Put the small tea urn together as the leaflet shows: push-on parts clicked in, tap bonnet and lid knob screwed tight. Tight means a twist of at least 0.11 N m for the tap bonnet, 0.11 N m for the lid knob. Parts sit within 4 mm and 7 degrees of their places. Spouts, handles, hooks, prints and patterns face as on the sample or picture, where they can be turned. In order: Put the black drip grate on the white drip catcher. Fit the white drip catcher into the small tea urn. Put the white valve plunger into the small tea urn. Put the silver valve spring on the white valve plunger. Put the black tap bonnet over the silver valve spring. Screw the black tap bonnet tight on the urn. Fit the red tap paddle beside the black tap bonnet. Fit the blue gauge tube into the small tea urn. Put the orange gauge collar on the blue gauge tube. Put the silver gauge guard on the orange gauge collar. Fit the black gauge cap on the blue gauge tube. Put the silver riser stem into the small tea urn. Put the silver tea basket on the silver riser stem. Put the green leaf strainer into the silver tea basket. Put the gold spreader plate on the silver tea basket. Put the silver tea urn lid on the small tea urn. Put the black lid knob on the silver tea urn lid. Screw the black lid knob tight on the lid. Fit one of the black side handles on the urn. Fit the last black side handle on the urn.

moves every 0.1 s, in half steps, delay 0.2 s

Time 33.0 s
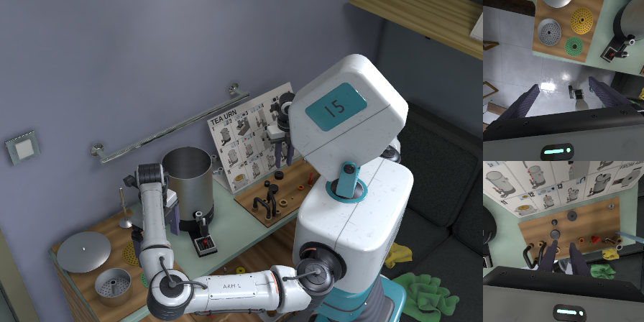C541 R546810608500600500595500531032e619733601 L451773475500600500550500586128e468723404

R559542598502502500500
R559546598
R557550595502502500500
R552556587
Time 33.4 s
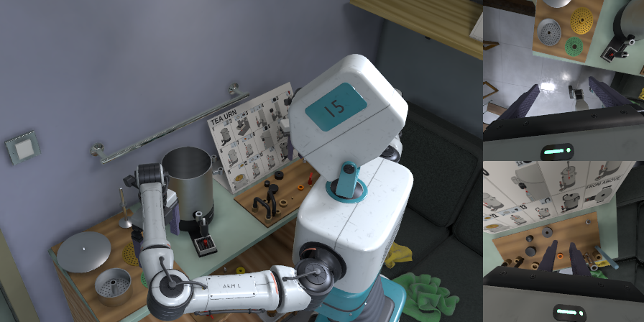C541 R559819629500600499595500530032e626736599 L451773475500600500550500586128e468723404

R542558571502502500500
R525552543
R508540517
R500520504
